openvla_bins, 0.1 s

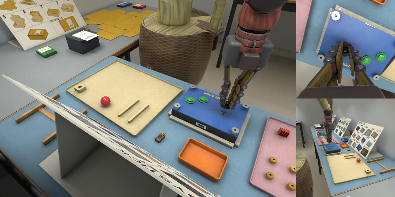R 229 2 534, 2 74 67, -99 -10 13, 12. Camera 457, -1 -75 -66

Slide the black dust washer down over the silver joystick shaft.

128 132 132 128 128 128 15
